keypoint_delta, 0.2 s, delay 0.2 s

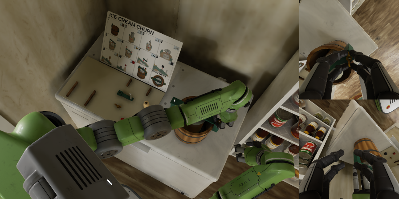R 375 1094 304, -9 89 45, -98 0 -19, 22, tips 18 -19 147, 18 19 147, -18 19 147, -18 -19 147. L 303 1134 442, -1 100 0, 25 0 -97, 1, tips 19 7 146, 18 -10 147, -18 -8 146, -18 10 146. Base. Camera 1370, 0 90 43, 100 0 0

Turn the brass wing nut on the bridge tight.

R499500500497499499505499500t500500500i500500500m500500500r500500500 L499480500524501503478501495t500507500i500495499m500493499r500505500 B500500500
